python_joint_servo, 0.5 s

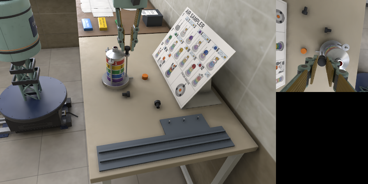R joints 46 41 95 0 44 -132, 599 -588 190, 0 0 -100, -100 6 0, 25. Torso joints 151. Base. Camera 430 -1360 632, 22 72 -66, 97 -23 7
arm.servo_j([0.801, 0.720, 1.662, -0.003, 0.761, -2.307])
arm.gripper.move(0.025)
torso.move(0.151)
base.move(0.000, 0.000, 0.000)

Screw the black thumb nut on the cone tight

arm.servo_j([0.801, 0.720, 1.661, -0.003, 0.763, -1.486])
arm.gripper.move(0.021)
